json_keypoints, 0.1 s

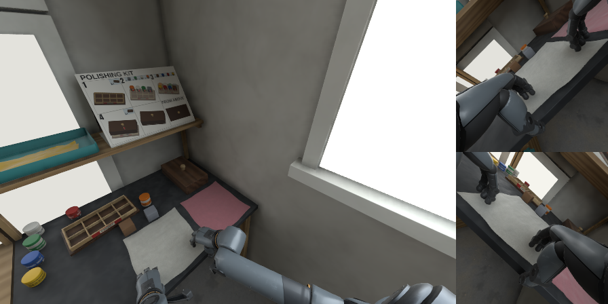R 523 -108 14, 16 7 -99, 85 49 17, 61, tips 16 8 124, 27 85 124, 6 86 124, -16 86 121. L 459 76 14, 16 6 -99, -97 -17 -17, 61, tips 17 -8 123, 27 -86 125, 6 -86 125, -16 -86 121. Base. Head -25 32. Camera 131 -38 721, 77 -36 -53, -42 -91 0
{"right": {"points": [504.2, -115.9, 132.3, 488.0, -127.6, 7.1, 557.5, -87.4, 20.9], "thumb": [16.5, 7.8, 123.7], "index": [27.1, 85.5, 124.3], "middle": [5.6, 86.0, 124.3], "ring": [-16.1, 86.3, 121.4]}, "left": {"points": [440.3, 69.1, 132.2, 419.9, 69.6, 7.2, 499.0, 83.2, 20.9], "thumb": [17.0, -7.9, 123.2], "index": [27.1, -85.5, 124.7], "middle": [5.6, -86.0, 124.6], "ring": [-16.1, -86.0, 121.0]}, "base": [0.0, 0.0, 0.000], "head": [-0.438, 0.559]}

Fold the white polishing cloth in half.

{"right": {"points": [504.2, -116.1, 129.1, 488.1, -127.6, 3.9, 557.6, -87.4, 17.9], "thumb": [16.6, 8.4, 123.7], "index": [26.8, 85.2, 124.3], "middle": [5.6, 86.2, 124.3], "ring": [-15.8, 86.5, 121.4]}, "left": {"points": [440.3, 69.1, 129.1, 419.9, 69.6, 4.0, 499.3, 83.3, 17.8], "thumb": [17.0, -8.1, 123.2], "index": [26.8, -85.3, 124.7], "middle": [5.6, -85.9, 124.6], "ring": [-15.8, -85.7, 121.0]}, "base": [0.1, 0.0, 0.000]}
